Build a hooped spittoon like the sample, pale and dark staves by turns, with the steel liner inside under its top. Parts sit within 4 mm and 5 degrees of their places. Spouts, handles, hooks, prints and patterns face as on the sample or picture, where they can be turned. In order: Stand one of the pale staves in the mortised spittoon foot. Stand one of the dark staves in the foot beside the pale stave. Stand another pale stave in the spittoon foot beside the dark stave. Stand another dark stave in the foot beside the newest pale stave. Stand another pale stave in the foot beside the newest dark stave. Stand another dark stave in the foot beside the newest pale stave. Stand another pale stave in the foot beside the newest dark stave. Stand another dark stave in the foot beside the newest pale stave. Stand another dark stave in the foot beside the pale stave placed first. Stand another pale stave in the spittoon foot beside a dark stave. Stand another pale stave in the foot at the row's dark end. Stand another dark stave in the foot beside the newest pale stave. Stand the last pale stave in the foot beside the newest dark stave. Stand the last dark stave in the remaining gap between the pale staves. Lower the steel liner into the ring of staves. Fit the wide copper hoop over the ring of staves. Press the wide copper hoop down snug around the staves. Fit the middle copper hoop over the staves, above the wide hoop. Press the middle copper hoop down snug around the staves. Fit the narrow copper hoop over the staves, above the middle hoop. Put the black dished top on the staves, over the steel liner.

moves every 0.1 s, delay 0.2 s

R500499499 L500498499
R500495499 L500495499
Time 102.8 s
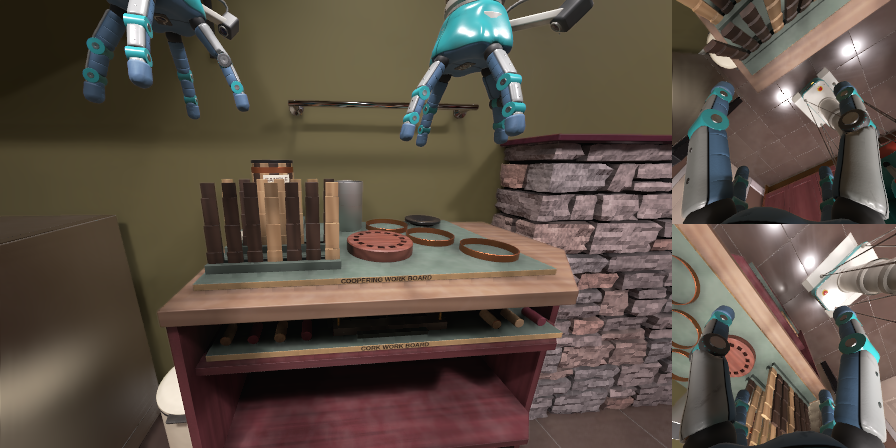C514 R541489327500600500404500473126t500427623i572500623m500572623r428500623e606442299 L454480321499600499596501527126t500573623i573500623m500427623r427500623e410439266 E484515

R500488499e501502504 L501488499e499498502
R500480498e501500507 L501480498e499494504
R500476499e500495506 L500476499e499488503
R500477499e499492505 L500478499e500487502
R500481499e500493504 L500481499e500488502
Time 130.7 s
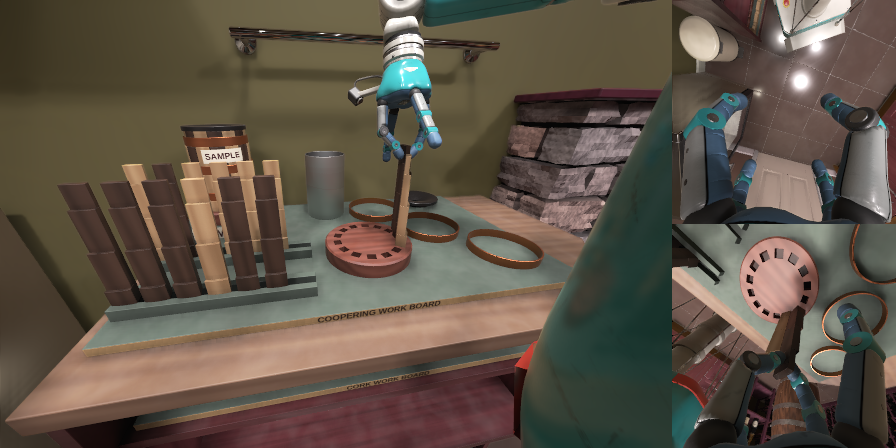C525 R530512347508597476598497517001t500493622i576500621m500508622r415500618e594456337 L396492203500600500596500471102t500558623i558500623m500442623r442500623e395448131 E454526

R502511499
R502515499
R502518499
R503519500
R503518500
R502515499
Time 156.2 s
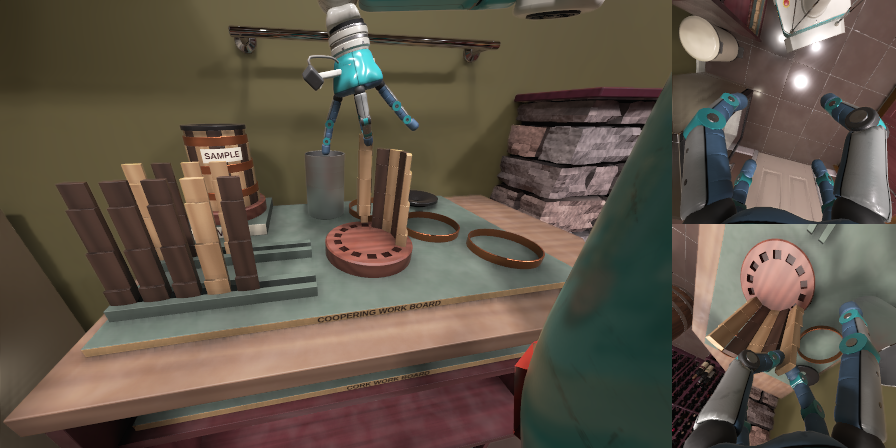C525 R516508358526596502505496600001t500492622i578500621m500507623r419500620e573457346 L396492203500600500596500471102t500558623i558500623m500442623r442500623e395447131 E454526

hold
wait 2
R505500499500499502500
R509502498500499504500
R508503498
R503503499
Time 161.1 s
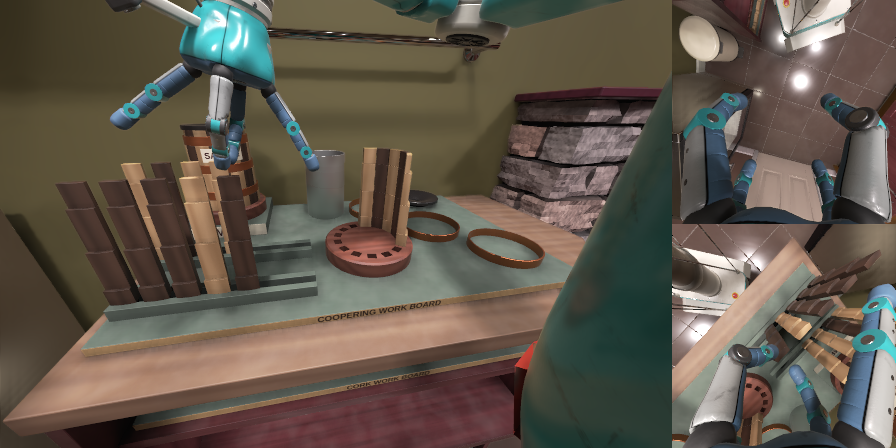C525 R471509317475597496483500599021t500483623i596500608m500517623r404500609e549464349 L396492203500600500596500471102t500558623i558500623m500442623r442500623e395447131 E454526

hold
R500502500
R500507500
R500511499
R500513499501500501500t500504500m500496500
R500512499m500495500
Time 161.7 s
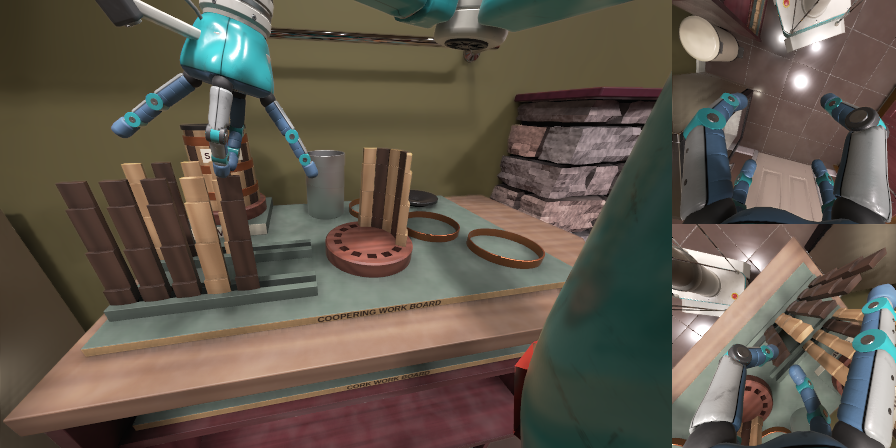C525 R470512317475597496483500599021t500483623i596500608m500517623r404500609e549465349 L396492203500600500596500471102t500558623i558500623m500442623r442500623e395447131 E454526

R500509499t500504500m500495500
R500504499t500504500m500494500
Rt500504500m500494500
Rt500504500m500494499
Rt500504500m500494499
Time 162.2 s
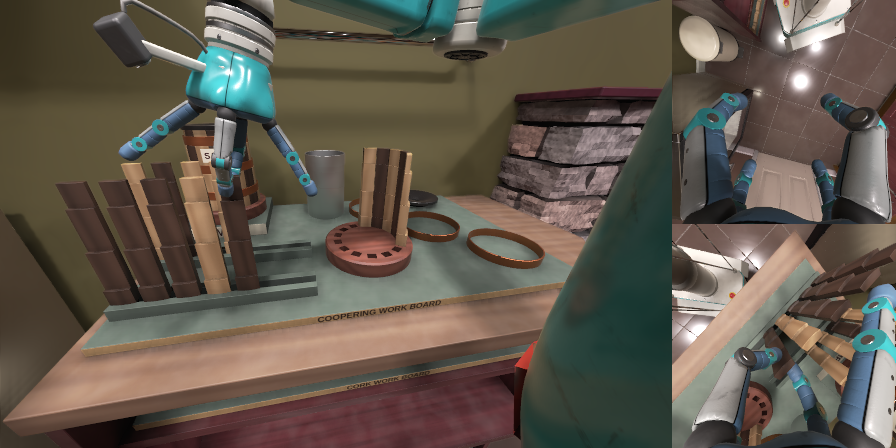C525 R470516316474597496483499599007t500489623i596500609m500510624r404500609e549468349 L396492203500600500596500471102t500558623i558500623m500442623r442500623e395447131 E454526

Rt500504498m500493496
R500498499t500512492i497500503m500481487r504500503
R500493499t500520485i495500504m500471476r505500504
R501486500500501500500t500521484i495500504m500470475r505500504
R503479502500504500500i495500504r505500504
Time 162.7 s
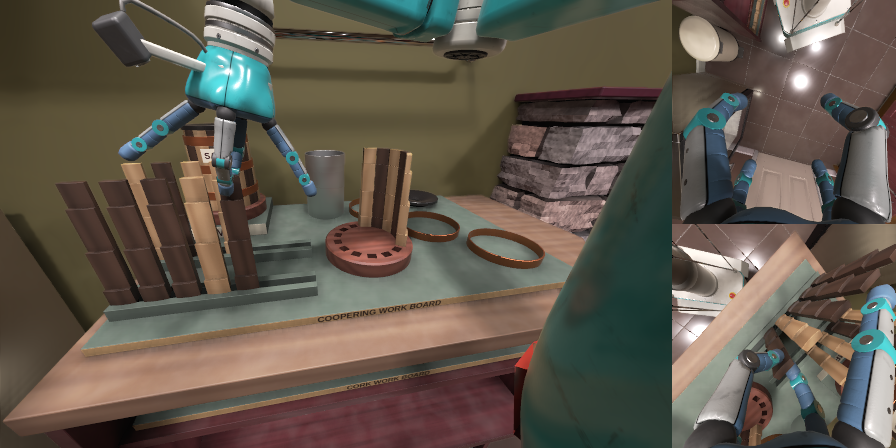C525 R470515316474597496483499599002t500491622i594500610m500507623r407500611e548467349 L396492203500600500596500471102t500558623i558500623m500442623r442500623e395447131 E454526

R506476504500509500500i495500504r505500504
R510479509500519500500t500520486i495500504r506500504
R514486514500529499500i494500504r506500504
R517492518500536499500r506500504
R519496519500540500500r506500503
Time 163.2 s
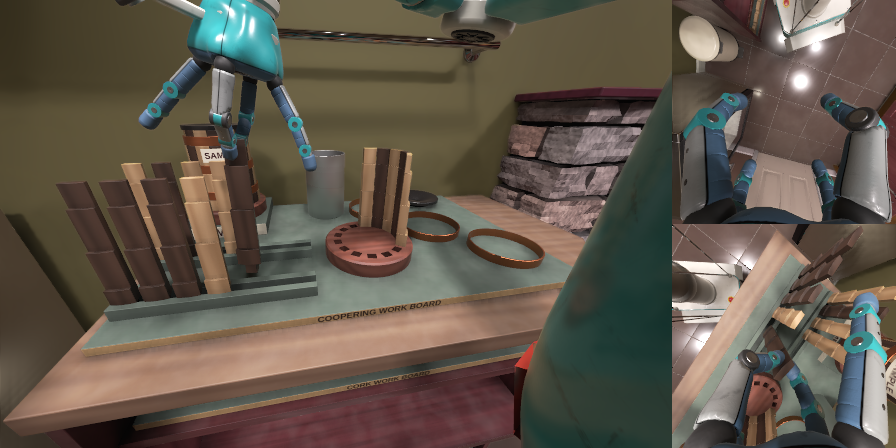C525 R474506320474597503511499599001t500492622i587500616m500507622r414500616e552461349 L396492203500600500596500471102t500558623i558500623m500442623r442500623e395447131 E454526

R520498520501541500500i496500502r506500503e515492499
R520499520501542499500e512491499
R519499520500542499500i496500502r505500502
R519499520500542500500i496500502
R520499520500543500500
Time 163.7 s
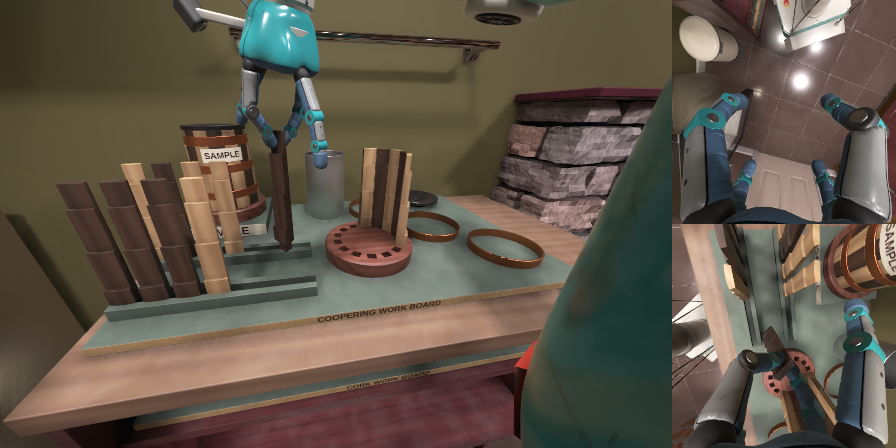C525 R485505332484597521577499564001t500492622i581500619m500507622r422500621e559457348 L396492203500600500596500471102t500558623i558500623m500442623r442500623e395447131 E454526

R520499520500543500500i497500502
R519499520500542500500
R519499521501541499500
R519499521501542499500i500500499
R519499521500542500500e508498499
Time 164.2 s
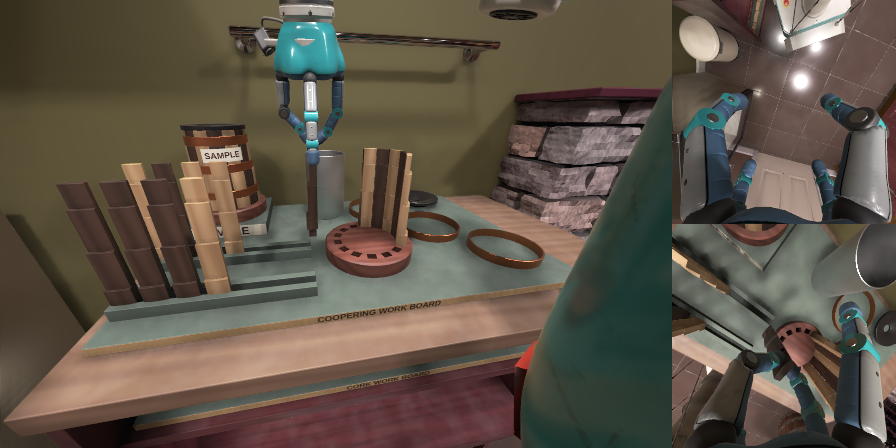C525 R496505343504597526600499491001t500492622i577500622m500507622r425500621e563457348 L396492203500600500596500471102t500558623i558500623m500442623r442500623e395447131 E454526

R519500521500542500500e508498499
R520500521501542500500i499500501e508497498
R518502520501539500500
R516503518500534500500
R512503512500525499500
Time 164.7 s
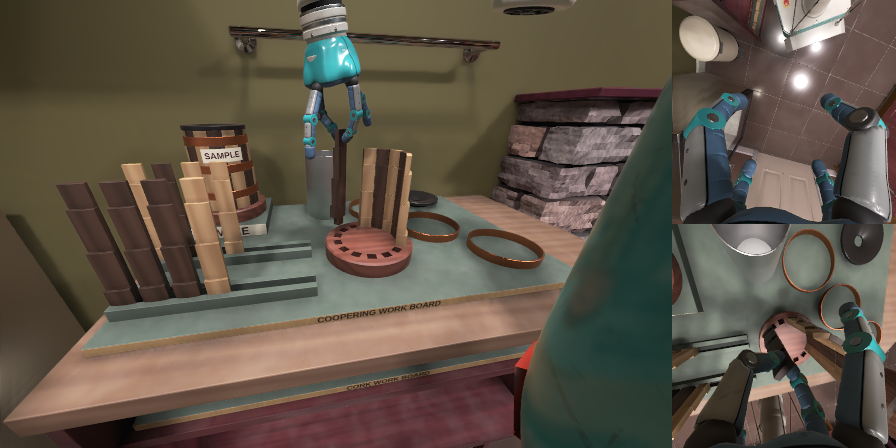C525 R506506354521596517565499424001t500492622i577500622m500507622r425500621e567455347 L396492203500600500596500471102t500558623i558500623m500442623r442500623e395447131 E454526

R508502507500515500500
R503501503500507500500
hold
hold
hold
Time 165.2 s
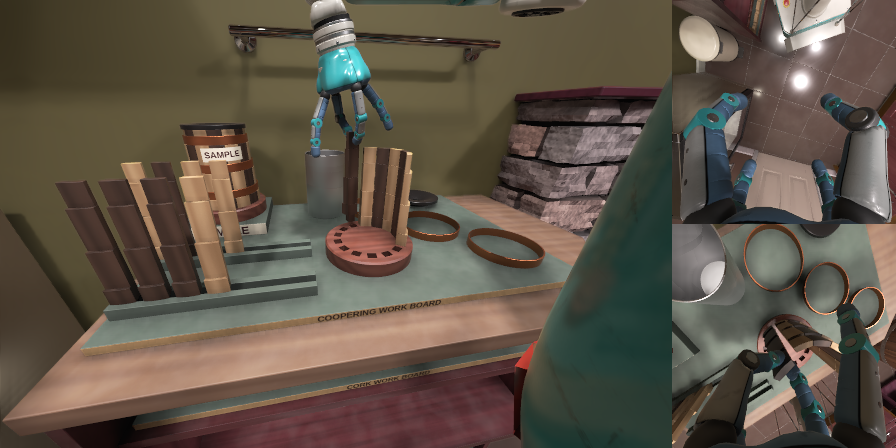C525 R510507358525596510542499409001t500492622i576500622m500507622r425500621e568456347 L396492203500600500596500471102t500558623i558500623m500442623r442500623e395447131 E454526

hold
hold
hold
R505501498500502501500
R508503497500504501500
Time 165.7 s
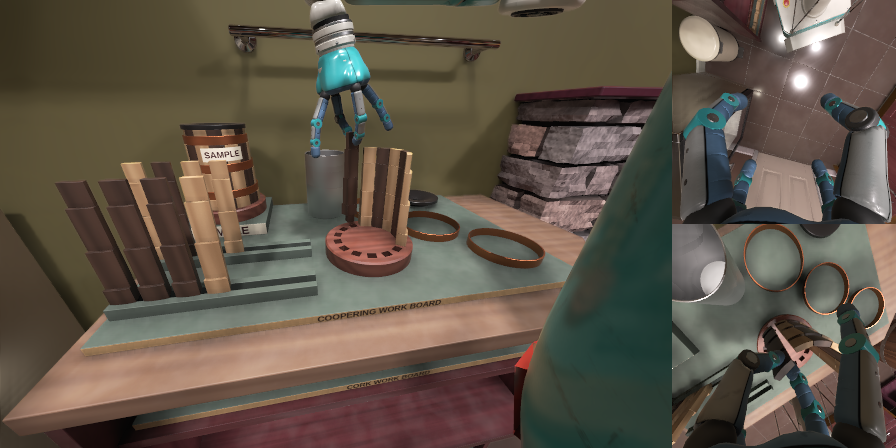C525 R510507358525596510542499409001t500492622i576500622m500507622r425500621e568456347 L396492203500600500596500471102t500558623i558500623m500442623r442500623e395447131 E454526

R507503498
R503502499
R500503499
R500504499
R500506500
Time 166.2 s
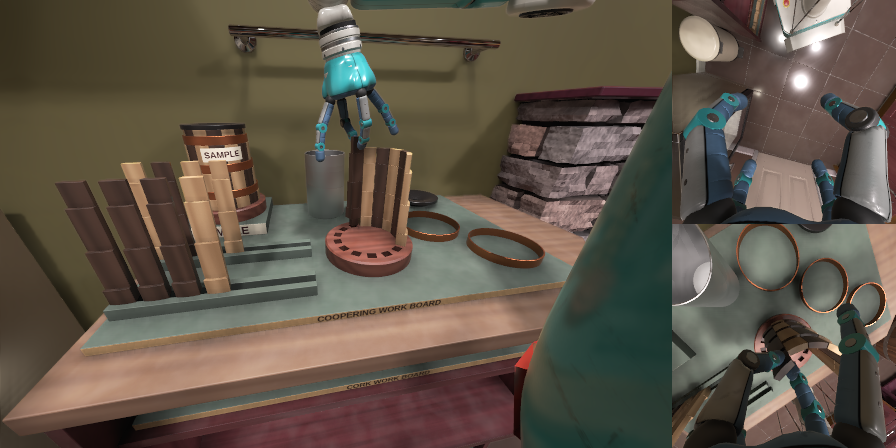C525 R512510357524597509539499408001t500492622i576500622m500507622r425500621e571457346 L396492203500600500596500471102t500558623i558500623m500442623r442500623e395447131 E454526

R501507500
R501506499
hold
R501504501499500500500
hold
